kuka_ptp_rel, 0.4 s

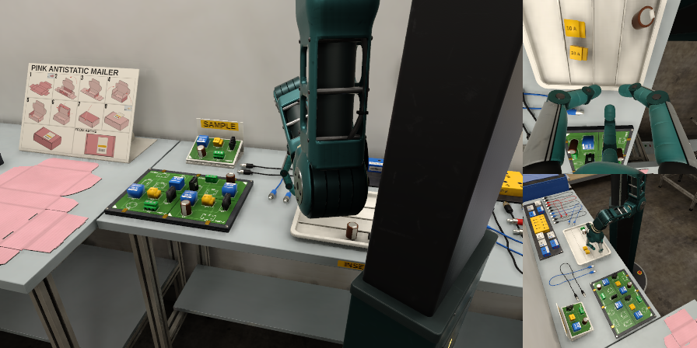R joints 40 -19 126 -27 -83 -136, 211 -171 85, -5 7 -100, -5 100 7, 32, tips 0 -24 152, 21 12 153, -21 12 153. Torso joints 836. Base. Camera -211 431 534, 60 -64 -49, -73 -68 -1

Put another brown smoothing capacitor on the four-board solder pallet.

PTP_REL {A1 28.69, A2 -8.91, A3 2.87, A4 6.07, A5 14.56, A6 -9.64}
GRIP(31.8)
